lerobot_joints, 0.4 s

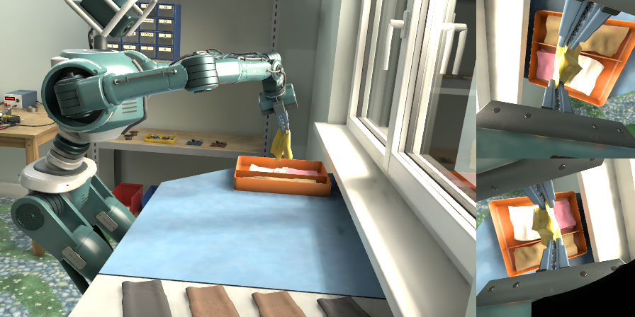R joints 104 0 -100 61 103 -61 -32, 580 115 936, 29 36 -88, 95 -1 31, 4. L joints 101 40 -91 86 88 -80 -45, 582 196 935, 31 -9 -95, -95 0 -31, 4. Torso joints 273. Base. Camera 517 -1346 1242, -5 96 -28, 100 7 6
{"right_j1.pos": 104.5, "right_j2.pos": 0.3, "right_j3.pos": -100.0, "right_j4.pos": 61.4, "right_j5.pos": 102.8, "right_j6.pos": -60.8, "right_j7.pos": -32.1, "right_grip.pos": 4, "left_j1.pos": 100.9, "left_j2.pos": 40.0, "left_j3.pos": -91.1, "left_j4.pos": 85.6, "left_j5.pos": 88.2, "left_j6.pos": -80.3, "left_j7.pos": -44.8, "left_grip.pos": 4, "t1.pos": 272.9, "forward.pos": 0.0, "left.pos": 0.0, "turn_left.pos": 0.0}

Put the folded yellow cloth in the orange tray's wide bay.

{"right_j1.pos": 104.5, "right_j2.pos": 0.5, "right_j3.pos": -100.0, "right_j4.pos": 61.7, "right_j5.pos": 102.8, "right_j6.pos": -60.8, "right_j7.pos": -32.0, "right_grip.pos": 3, "left_j1.pos": 100.9, "left_j2.pos": 40.0, "left_j3.pos": -91.1, "left_j4.pos": 85.7, "left_j5.pos": 88.1, "left_j6.pos": -80.4, "left_j7.pos": -44.6, "left_grip.pos": 2, "t1.pos": 272.9, "forward.pos": 0.0, "left.pos": 36.1, "turn_left.pos": 0.0}
